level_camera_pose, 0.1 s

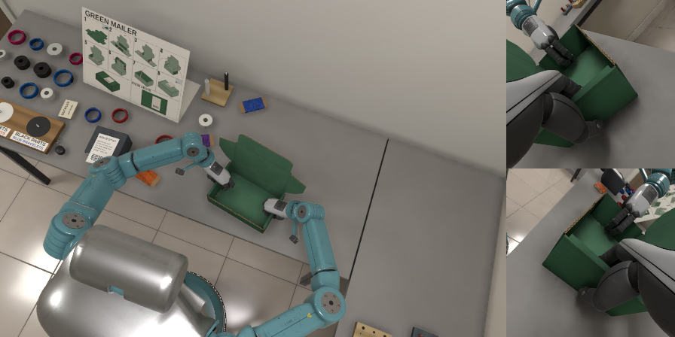R 142 1361 357, 0 100 0, -84 0 55, 3, tips 15 37 123, 21 54 124, 4 55 121. L -46 1362 468, 0 100 0, -88 0 48, 11, tips 16 -37 122, 21 -61 124, 5 -63 124. Base. Camera 1381, 5 93 36, 100 -5 0
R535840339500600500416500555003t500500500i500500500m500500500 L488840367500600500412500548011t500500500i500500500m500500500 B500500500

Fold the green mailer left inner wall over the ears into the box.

R535841339500600500416500555000t507530486i498481490m501486491 L489841367500600500412500548000t502484494i499514495m500505499
